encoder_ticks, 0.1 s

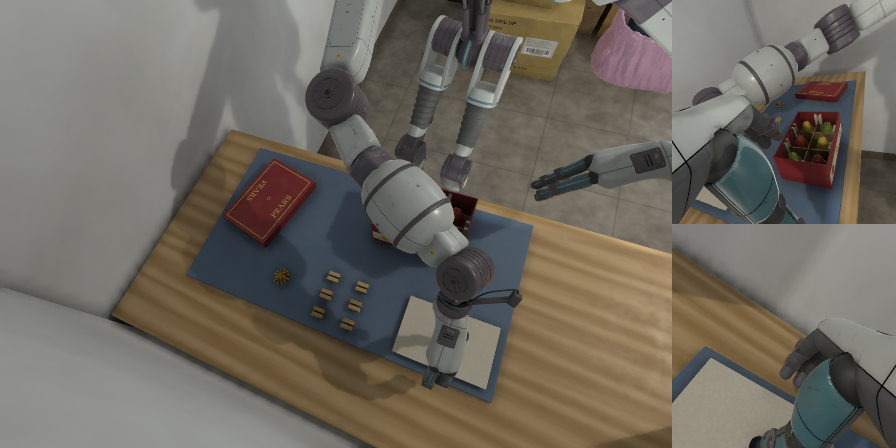R joints 86 -10 -87 58 32 -66 69, 780 348 61, 2 1 -100, 98 17 2, 67, tips 22 14 153, 29 102 155, 6 101 154. L joints -7 50 44 129 104 -86 -21, 385 401 274, -9 -33 -94, -72 67 -17, 119, tips 21 14 152, 30 -130 154, 6 -130 154. Torso joints 510. Base. Camera 929 301 965, -30 -34 -89, -55 83 -13
3025,1930,1055,2704,2412,1297,2828,67,22,14,153,29,102,155,6,101,154,1970,2617,2550,3514,3235,1074,1810,119,21,14,152,30,-130,154,6,-130,154,510,0,0,2048

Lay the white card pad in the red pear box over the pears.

3024,1930,1054,2703,2411,1299,2828,67,22,14,153,29,102,155,6,101,154,1970,2617,2550,3515,3235,1074,1811,119,21,13,152,30,-130,154,6,-130,154,510,0,0,2048
